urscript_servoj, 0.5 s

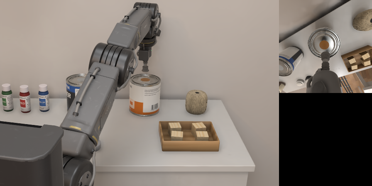R joints 9 56 10 31 -9 87 -3, 719 -64 155, 10 -1 -99, 0 -100 1, 40. Torso joints 437. Base. Camera -633 -280 670, 90 16 -40, 18 -98 3
servoj([0.1493, 0.9842, 0.1815, 0.5456, -0.1575, 1.5165, -0.0534])
rq_move(0)
set_torso([0.437])
set_base([0.000, 0.000, 0.0000])

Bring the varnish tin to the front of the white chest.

servoj([0.1413, 1.0340, 0.1782, 0.4925, -0.1592, 1.5160, -0.0555])
set_base([0.000, 0.000, 0.0002])
